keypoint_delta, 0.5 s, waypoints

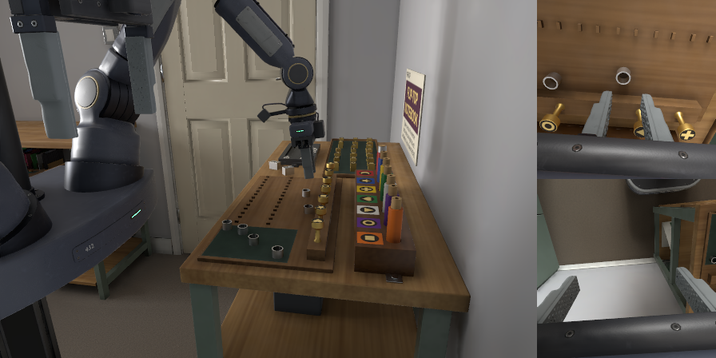R -143 44 338, 0 100 0, 22 0 98, 110. L 89 266 850, 14 99 -2, 22 -1 98, 32. Base. Camera 1136, -1 32 95, 100 3 0

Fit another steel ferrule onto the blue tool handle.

R500500500 L489542498501501498501500498 B500500500
